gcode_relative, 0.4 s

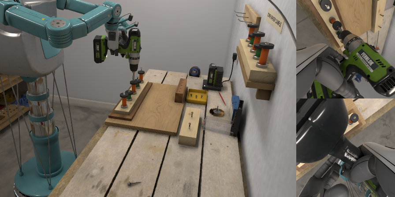R 476 -38 274, -7 73 -68, -1 -69 -73, 0, tips 21 57 110, 21 44 88, 5 37 79. L 514 -52 318, 15 -96 25, -3 25 97, 73, tips 15 13 123, 16 -108 123, 6 -43 74. Base. Camera 754 -1323 648, -7 90 -44, 99 10 3

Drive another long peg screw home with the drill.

T1 G91 G1 X-0.8 Y-0.2 Z-3.9
T2 G91 G1 X0.6 Y0.0 Z-4.4 A0.0 B0.0 C0.0 S57.6
T2 M100 (index) -0.3 1.0 0.1
